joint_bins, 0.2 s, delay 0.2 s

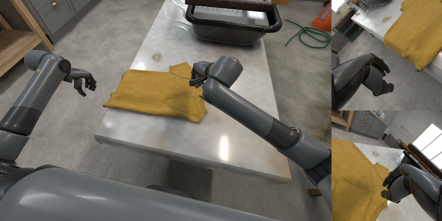R joints 37 37 -51 112 20 -69 49, 585 -18 829, 13 6 -99, 92 35 15, 11, tips 17 33 123, 25 60 125, 6 60 125, -14 61 121. L joints -2 50 8 103 56 -76 -9, 496 471 757, -18 3 -98, -96 22 18, 32, tips 17 -23 123, 26 -71 124, 6 -71 125, -15 -70 121. Torso joints 560. Base. Head 12 57. Camera 119 15 1302, 53 11 -84, 21 -98 0

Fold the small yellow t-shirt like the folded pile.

128 128 128 128 128 128 128 29 128 128 128 128 128 128 128 128 128 128 128 128 128 128 128 128 128 128 128 84 128 128 128 128 128 128 128 128 128 128 128 128 128 128 128 128 128 128
